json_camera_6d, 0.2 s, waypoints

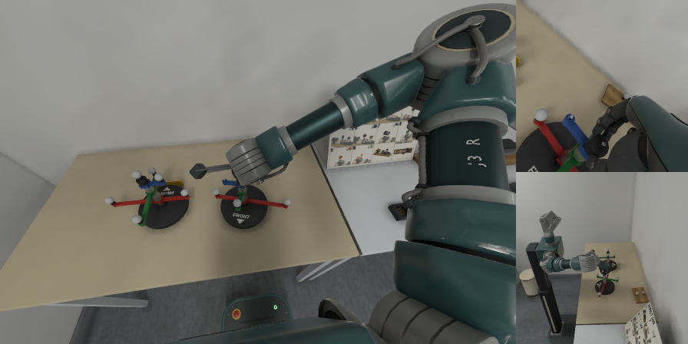R -53 22 548, 0 61 79, -21 -77 60, 25, tips 15 26 125, 24 66 126, 6 66 126, -10 40 66, -21 39 60. Base. Head -8 52. Camera 632, 0 -61 -79
{"arm": {"position": [-0.053, 0.022, 0.548], "rotation": [-0.978, 0.164, -0.129, -0.208, -0.774, 0.599], "gripper": 0.025, "thumb": [0.015, 0.026, 0.125], "index": [0.024, 0.066, 0.126], "middle": [0.006, 0.066, 0.126], "ring": [-0.010, 0.040, 0.066], "little": [-0.021, 0.039, 0.060]}, "base": [0.000, 0.000, 0.000], "head": [-0.139, 0.907]}

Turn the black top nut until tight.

{"arm": {"position": [-0.053, 0.022, 0.548], "rotation": [-0.998, -0.056, 0.041, 0.069, -0.788, 0.611], "gripper": 0.010, "thumb": [0.016, 0.033, 0.123], "index": [0.023, 0.063, 0.125], "middle": [0.006, 0.063, 0.125], "ring": [-0.010, 0.040, 0.065], "little": [-0.021, 0.039, 0.060]}, "base": [0.000, 0.000, 0.000], "head": [-0.138, 0.907]}
